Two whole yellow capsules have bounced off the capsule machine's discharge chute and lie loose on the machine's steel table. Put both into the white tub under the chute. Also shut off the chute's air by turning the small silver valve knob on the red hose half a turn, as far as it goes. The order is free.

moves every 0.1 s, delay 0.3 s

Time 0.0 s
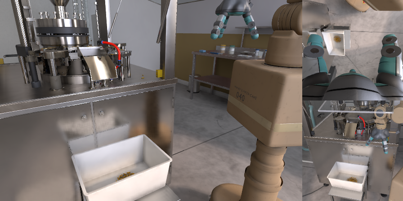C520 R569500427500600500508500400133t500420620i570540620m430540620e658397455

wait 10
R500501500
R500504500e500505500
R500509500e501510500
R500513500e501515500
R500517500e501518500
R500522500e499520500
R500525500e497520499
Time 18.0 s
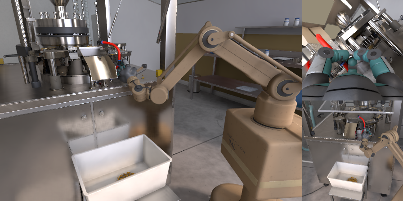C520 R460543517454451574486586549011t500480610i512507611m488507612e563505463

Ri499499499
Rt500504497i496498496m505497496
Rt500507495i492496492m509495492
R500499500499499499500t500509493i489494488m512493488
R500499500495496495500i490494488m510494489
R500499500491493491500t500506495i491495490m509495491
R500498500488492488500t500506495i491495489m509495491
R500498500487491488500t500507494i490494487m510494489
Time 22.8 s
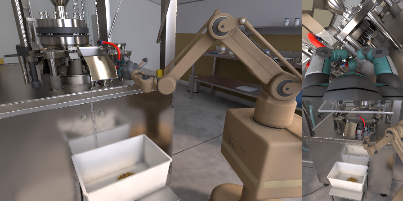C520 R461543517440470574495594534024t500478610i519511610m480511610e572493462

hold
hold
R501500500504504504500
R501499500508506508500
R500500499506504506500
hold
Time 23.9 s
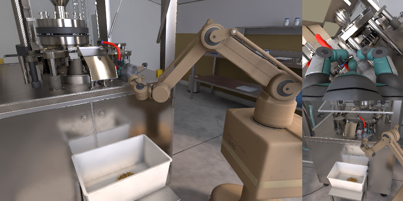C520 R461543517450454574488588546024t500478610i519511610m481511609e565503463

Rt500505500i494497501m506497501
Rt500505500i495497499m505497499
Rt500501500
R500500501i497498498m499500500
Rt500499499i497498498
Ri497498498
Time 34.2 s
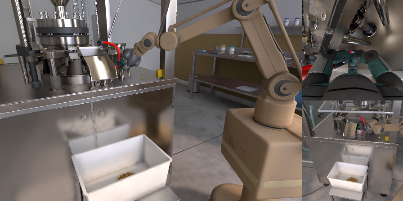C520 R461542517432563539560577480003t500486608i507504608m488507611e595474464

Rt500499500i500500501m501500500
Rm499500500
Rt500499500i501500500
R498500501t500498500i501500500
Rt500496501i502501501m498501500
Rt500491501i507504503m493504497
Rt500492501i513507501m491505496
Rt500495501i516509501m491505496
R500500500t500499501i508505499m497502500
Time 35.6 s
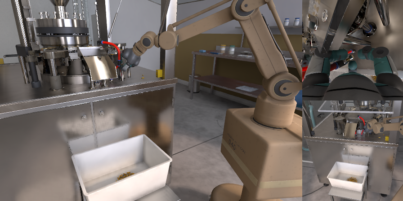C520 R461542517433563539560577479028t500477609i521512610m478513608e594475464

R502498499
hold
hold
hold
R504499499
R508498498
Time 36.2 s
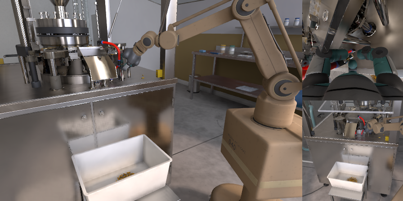C520 R461542517433563539560577479025t500478610i520511610m480512610e595474464

R513496497
R516496497
R515497497499503500500
R512499498498507500500
R510501499498511500500
R512501500497514500500
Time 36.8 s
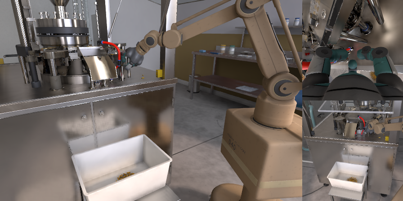C520 R466541516433563539560577479025t500478610i520511610m480512610e599472463

R514502502496516499500
R514504505495517499500
R512505507495518499500
R511505507494519499500
R510506508494519498500
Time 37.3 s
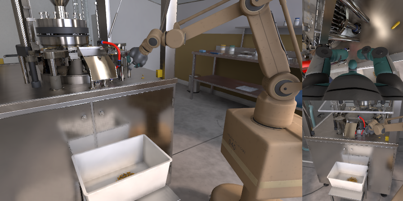C520 R473541516442566549554575463025t500478610i520511610m480511610e602470461

R509506510494518498500
R509506511494518498500
R508506511494519499500
R508506511495519499500
R508507511495518498500
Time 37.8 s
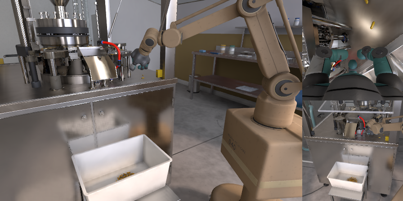C520 R479545520462572557539569439025t500478610i520511610m480511610e598472461

R508506512494518498500
R507506512494519498500
R507507512494518498500
R507507511494518498500
R507506511495516499500
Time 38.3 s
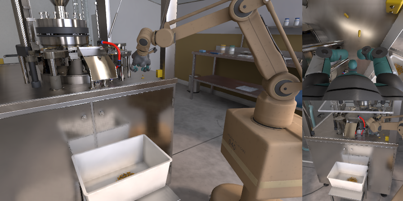C520 R483548526484579559516561422025t500478610i520511610m480511610e592476464

R506504510495514499500
R505503508496512499500
R503503505497509499500
R501502503
R501500501
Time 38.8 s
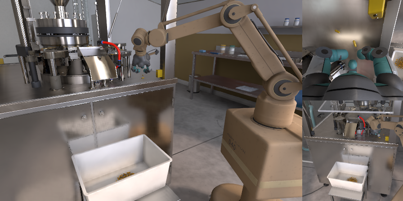C520 R487551531502585553494553415025t500478610i520511610m480511610e585482469

R501499500500500500500
hold
hold
R500507506
R500515511
R499519514
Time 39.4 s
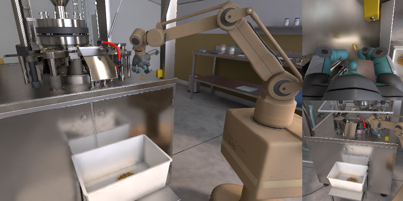C520 R488552533509587549485550415025t500478610i520511610m480511610e583484470

R499517512
R500513508
R501510505
R501507503
R501505502
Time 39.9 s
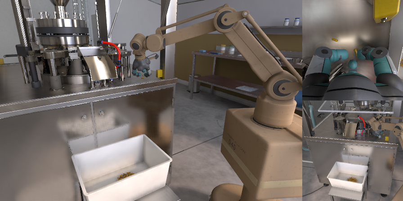C520 R488560538509587549485550415025t500478610i520511610m480511610e581487473

hold
hold
R500503501t500503500i496498503m504498502
R500505501t500505500i495497503m505497503
R500506501t500505500i494497502m506497502
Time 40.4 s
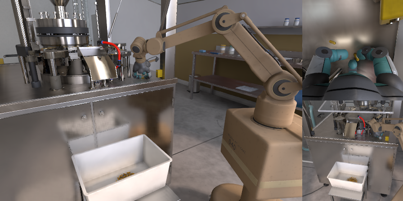C520 R488563540508587549485550415024t500478610i519511610m480511610e580488474

R499507501t500505500i495497500m505497500
Rt500505500m504498499
Rt500505500i498499499
Rt500505500i501501501m498501502
R500505502t500505499
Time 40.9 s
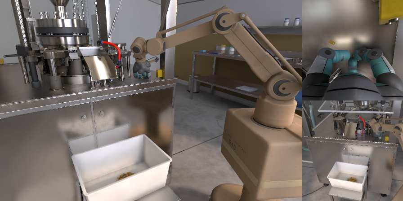C520 R488564540508587549485550414010t500483610i512507611m487507611e580488474

Rt500505499
Rt500504498
Rt500500499i498499499m501499499
Rt500500498i497498497m503498498
R500501502
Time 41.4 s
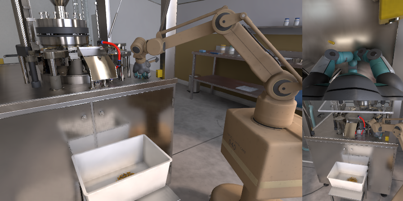C520 R488564540508587549485549414004t500490609i512507611m488507611e580488474

R500497502
R500493501
R500489498
R500487496
R500487496
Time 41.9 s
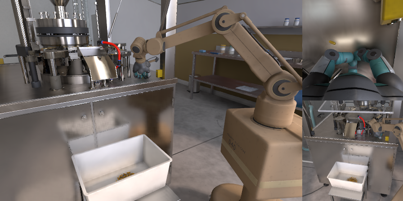C520 R488563540508587549485550414004t500491607i512507611m488507611e580488474

R500492497
hold
hold
R500499500
hold
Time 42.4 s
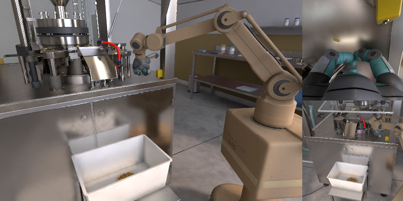C520 R488558539508587549485550415004t500491607i512507611m488507611e581487473

hold
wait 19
R500497490500498500500
R501493480499495500500
R501491470499492500500
R501491464498490499500
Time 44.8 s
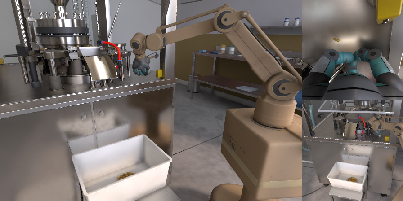C520 R488558539509587549485550415004t500491607i512507611m488507611e581487473

R500493456498488499500
R499496450498487499500
R499501447498485499500
R497507447498485499500
R496514448497485499500
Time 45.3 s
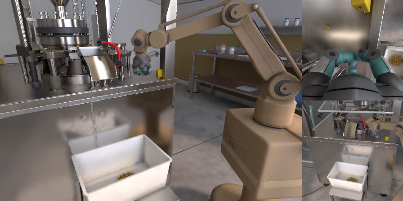C520 R488554525503588548497548412004t500491607i512507611m488507611e587480466

R494520451497484499500
R492526455498484499500
R491530457498485499500
R490534460498486499500
R489536463498486499500
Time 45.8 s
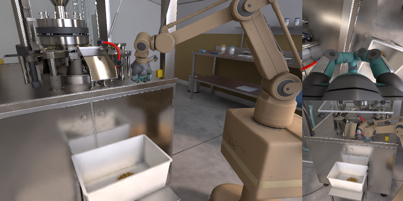C520 R486559494490589544525545414004t500491607i512507611m488507611e591476456

R489538465498486499500
R489540466498486499500
R488541468498486499500
R488541470498486499500
R488542470499486499500
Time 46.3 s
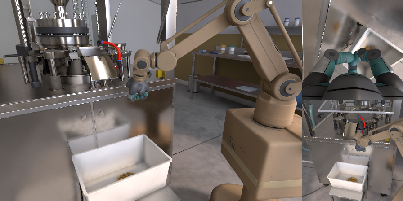C520 R480578473481591538548542423004t500491607i512507611m488507611e584480451

R488543471499486499500
R487544472498486499500
R488544474498486500500
R489544474498486500500
R489545474498486499500
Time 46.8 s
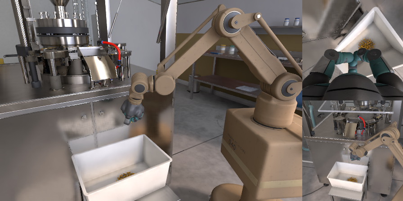C520 R474599458474592531565540436004t500491607i512507611m488507611e572492445

R489546476498487499500
R489547477499487499500
R490546478499486499500
R490546478498486499500
R491545479498487499500
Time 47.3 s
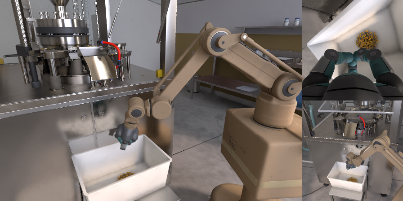C520 R467626443469593520581537455004t500491607i512507611m488507611e560509441

R492542481499488500500
R494535484499490500500
R495529486499492499500
R496522489499494500500
R498515492499495500500
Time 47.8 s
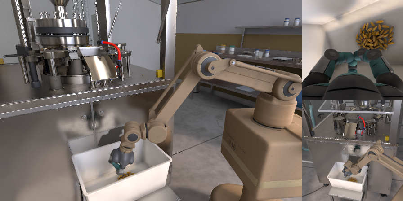C520 R461650431466594510590535476004t500491607i512507611m488507611e552531436

R499507496
R500502499500499500500
hold
hold
hold
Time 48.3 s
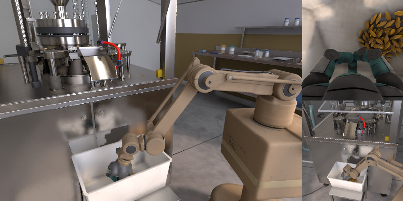C520 R460661426466594505593534485004t500491607i512507611m488507611e551542435

hold
Rt500499501i498499498m502499498
Rt500494502i502501499m498501499
Rt500489502i506504499m494504499
Rt500488502i507504499m493504499
Ri507504500m493504500
Ri504502500m496502500
hold
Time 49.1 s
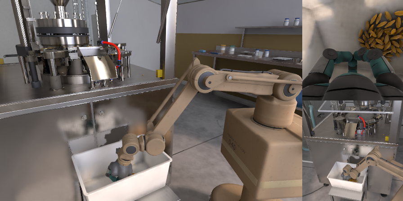C520 R460661426466594505593534485009t500486609i513508610m487508610e551542435

hold
R501494503500501500500
R503485507501504501500
R506476512501506502500
R507469516501508503500
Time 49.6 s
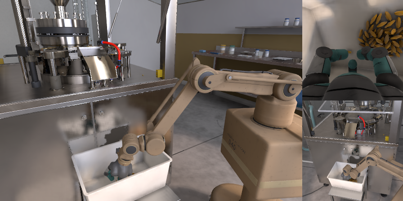C520 R460661426466594505593534485024t500478610i519511609m481511609e551542435

R509462520501510503500
R510456522502512504500
R511453524502513504500
R511451525502513504500
R510451526502513504500
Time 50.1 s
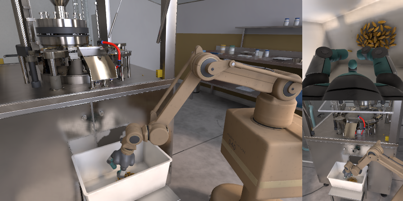C520 R463648433464592511589538475024t500477610i519511609m481511609e553528437

R510452526502513504500
R510452527502513504500
R509452527502513504500
R509452528503514504500
R509453529503514503500
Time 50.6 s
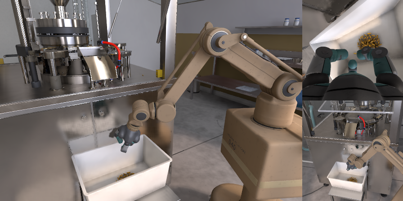C520 R468622446461589523578545456024t500477610i519511609m481511609e563505441

R509453530502514503500
R508453530502513504500
R508454531503513504500
R508454532503514503500
R507455534503514503500
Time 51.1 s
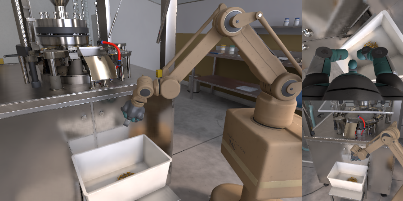C520 R474597461463586536561552440024t500477610i519511609m481511609e575488446

R507457535503514503500
R507459537503515503500
R507461540503515502500
R506465544503515502500
R505470546504516502500
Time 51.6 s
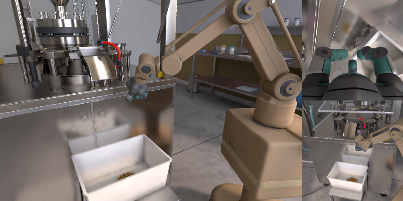C520 R478573479468582548542558430024t500477610i519511609m481511609e587478451

R503475550504516501500
R502482553504516500500
R502489555504515500500
R502495555504514499500
R504499555503513499500
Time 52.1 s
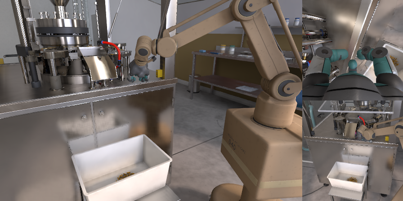C520 R481555503481578560518562424024t500477610i519511609m481511609e591476456

R505501555503512499500
R507502552503511499500
R508503545503509499500
R508503537503507500500
R508502529502505500500
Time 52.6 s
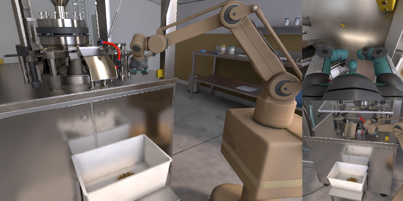C520 R483553529497575566501566425024t500477610i519511609m481511609e583483466

R506501519501503500500
R503500509
hold
hold
hold
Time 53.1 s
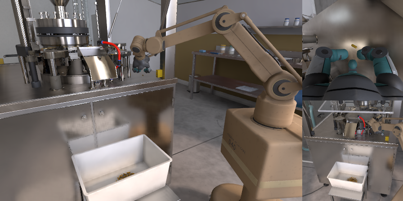C520 R487554550507572569492569428024t500477610i519511609m481511609e580488474

hold
R500505507
R499511515
R499514519
R499513517
R500510513
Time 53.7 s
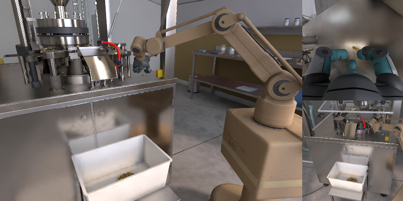C520 R487555552508572569491569428024t500477610i519511609m481511609e580489475

R501507508
R501505504
R501504502
R500503501
hold
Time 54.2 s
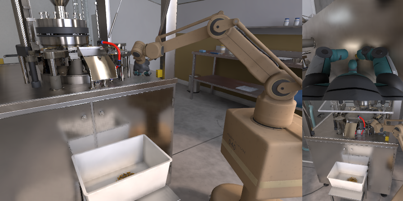C520 R487561560508572569491569428024t500477610i519511609m481511609e577493479

hold
R500503500t500504500i497498503m504498503
R500505500t500506499i495497503m505497503
R500506500m505497502
R499507501t500506500i496498501m505497500
Rt500505500i497498500
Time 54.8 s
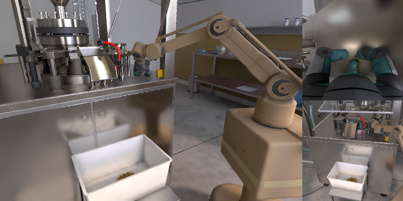C520 R487562560508572569491569428020t500479610i517510610m482510611e577494479

Rt500505500i502501501m499501501
Rt500505499i502501501
Rt500505499
Rt500504499
R499505502501501499500t500501500m500500501
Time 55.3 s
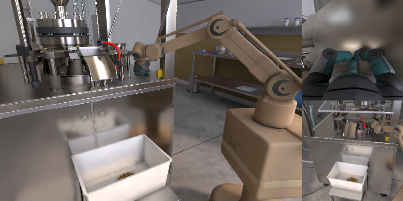C520 R487563560508572569491569428008t500487610i513508611m487508612e577494479

Rt500500499i499499499m502499499
Rt500500499i498499499m503498498
Ri498499498
hold
hold
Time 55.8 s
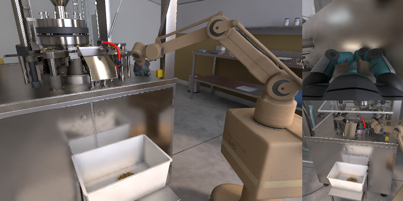C520 R487563560508572569492569428006t500491609i513508611m487508612e576494479

hold
hold
R500506501500500500500
R499506497498500500500
R499507492496500501500m503498497
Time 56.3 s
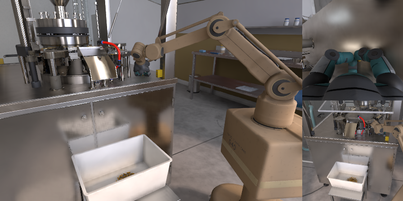C520 R487563560508572569491569428006t500491608i513508611m487508612e576494479

R498507488495500501500
R497507487495500500500i498499499
R496507488494500500500
R497506488495500500500
R498502492497500500500
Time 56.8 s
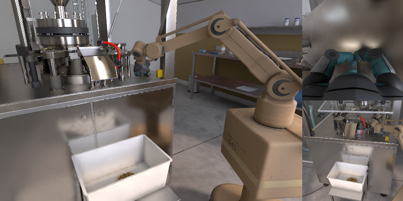C520 R487563557507576564490565424006t500491608i513507610m487508612e577493479

R498497496
R499493498
R500489498
R500488496
R500488495
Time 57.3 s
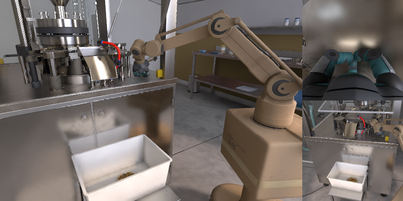C520 R486563553507580560490560421004t500491608i512507610m488507610e577492478

R500492496
hold
hold
hold
hold
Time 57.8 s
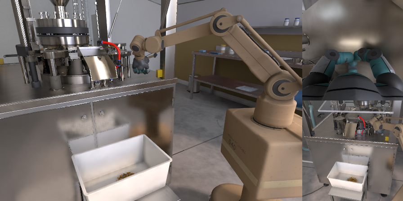C520 R486557551507580560490560421004t500491608i512507610m488507610e579491476

R500500500
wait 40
R498497490500499499500
R496494479500497498500
R495491468500496497500
R495490462500495496500
